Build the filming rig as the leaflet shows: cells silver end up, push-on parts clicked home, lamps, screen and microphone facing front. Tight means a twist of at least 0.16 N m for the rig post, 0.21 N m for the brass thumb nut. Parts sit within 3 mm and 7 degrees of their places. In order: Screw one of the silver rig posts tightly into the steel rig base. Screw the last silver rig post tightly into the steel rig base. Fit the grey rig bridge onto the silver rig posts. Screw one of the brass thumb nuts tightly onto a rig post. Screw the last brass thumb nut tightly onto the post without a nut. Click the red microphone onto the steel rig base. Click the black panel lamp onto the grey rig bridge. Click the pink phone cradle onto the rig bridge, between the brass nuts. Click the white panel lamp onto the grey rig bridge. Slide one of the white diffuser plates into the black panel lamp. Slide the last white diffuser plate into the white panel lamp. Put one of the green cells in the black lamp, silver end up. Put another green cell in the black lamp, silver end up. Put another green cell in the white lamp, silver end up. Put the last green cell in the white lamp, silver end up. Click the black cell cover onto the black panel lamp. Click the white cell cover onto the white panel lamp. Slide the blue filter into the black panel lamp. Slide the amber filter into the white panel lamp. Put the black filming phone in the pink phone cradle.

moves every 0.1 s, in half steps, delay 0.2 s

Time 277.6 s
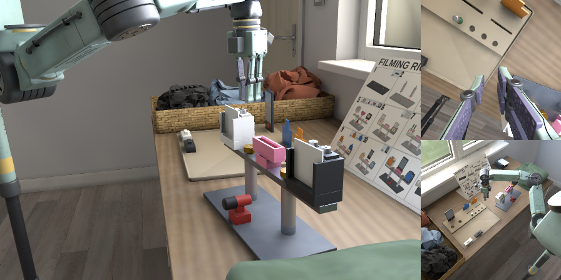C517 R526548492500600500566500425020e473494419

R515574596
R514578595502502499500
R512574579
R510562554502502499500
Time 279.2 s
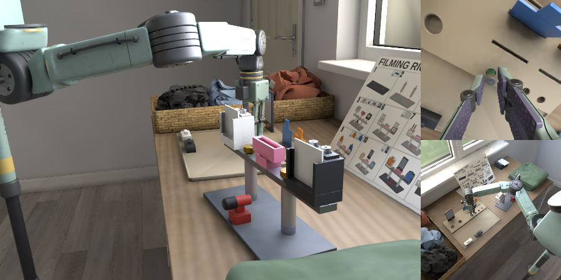C517 R530578521500600500564500423020e487509441

R500500500499500498480
hold
R500500500500500500500
hold
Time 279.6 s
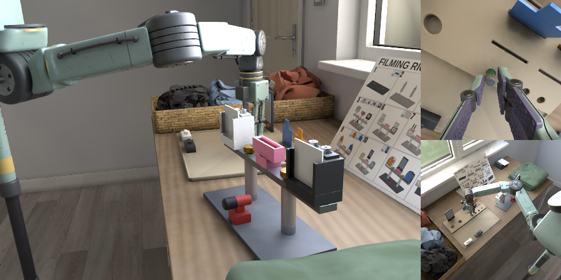C517 R530578521501600500564500423015e487509441

hold
hold
hold
hold
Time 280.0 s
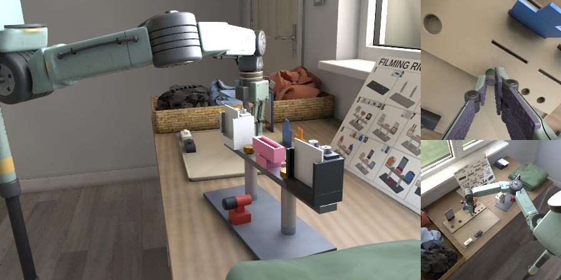C517 R530578521500600500564500423011e487509441

hold
hold
R500490500
R500478500
R499464498
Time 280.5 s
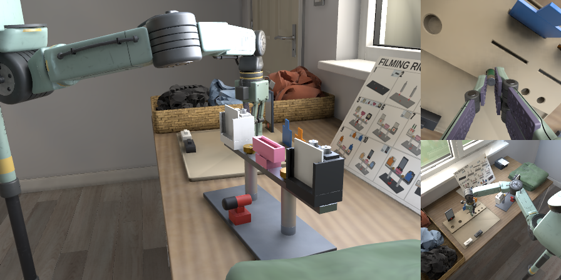C517 R530577521500600500564500423011e487509441

R497454492
R493436468
R486418440500498500500
R483414418500496500500
